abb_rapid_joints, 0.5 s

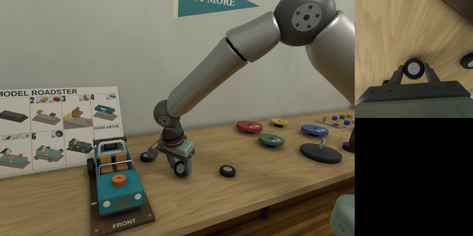R joints 5 43 -12 93 -15 51 -64, 548 -196 878, -17 -30 -94, 87 -50 0, 55. Torso joints 517. Base. Camera 504 402 1250, 10 -95 -31, -99 -11 3
MoveAbsJ [4.9,43.2,-11.9,93.4,-14.7,50.7,-64.0], vmax, fine, tool0;
g_MoveTo 54.9;
Set_torso [516.6];
Set_base [0.0,0.0,0.0];

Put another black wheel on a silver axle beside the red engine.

MoveAbsJ [-11.4,56.4,-23.5,83.9,-29.1,68.8,-48.9], vmax, fine, tool0;
g_MoveTo 44.9;
Set_base [-0.1,0.0,0.0];
